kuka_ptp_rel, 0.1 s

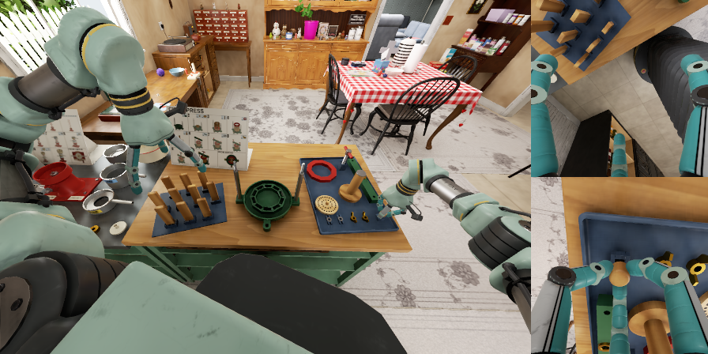R joints 73 23 -87 43 -124 90 83, 630 -262 48, 0 0 -100, -1 100 0, 17, tips 0 -17 145, 15 9 145, -13 8 145. L joints 102 78 -69 130 -126 148 -71, 293 379 366, 0 0 -100, 35 -93 0, 142, tips 0 82 147, 71 -41 147, -71 -41 147. Torso joints 429. Base. Head 22 47. Camera 89 41 667, 64 25 -73, 38 -93 1

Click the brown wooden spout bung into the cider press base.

R: PTP_REL {A1 0.45, A2 2.97, A3 -0.45, A4 8.05, A5 -0.82, A6 0.91, A7 2.75}
R: GRIP(2.1)
R: SET_thumb({thumb_x 0.0, thumb_y 1.0, thumb_z -0.5})
R: SET_index({index_x -1.0, index_y -0.6, index_z -1.0})
R: SET_middle({middle_x 1.0, middle_y -0.5, middle_z -1.0})
